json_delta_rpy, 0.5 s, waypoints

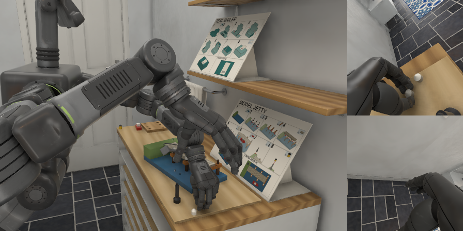R 400 -423 1053, 0 0 -100, 91 -42 0, 96, tips 15 -12 123, 21 106 124, 4 106 125, -13 107 122, -28 104 102. L 469 -169 776, 0 0 -100, -24 97 0, 10, tips 15 -32 125, 24 -57 126, 7 -57 126, -10 -40 66, -22 -39 59. Base. Camera 242 -919 1295, 18 95 -27, 98 -18 0

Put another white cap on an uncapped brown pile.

{"right": {"position": {"x": 0.1, "y": -0.1, "z": -0.1}, "rotation": {"roll": -0.1, "pitch": 0.0, "yaw": 0.0}}, "left": {"position": {"x": 24.0, "y": 35.7, "z": 46.2}, "rotation": {"roll": 0.1, "pitch": 0.0, "yaw": -1.1}, "grip": 0.00, "thumb": {"thumb_x": 1.6, "thumb_y": -17.2, "thumb_z": -5.9}, "index": {"index_x": -1.8, "index_y": 7.3, "index_z": -3.3}, "middle": {"middle_x": -1.0, "middle_y": 7.5, "middle_z": -4.5}, "ring": {"ring_x": 0.0, "ring_y": 0.0, "ring_z": -4.6}, "little": {"little_x": 1.1, "little_y": -1.0, "little_z": -3.3}}, "base": {"forward": -0.1, "left": -0.1, "turn_left": 0.0}}
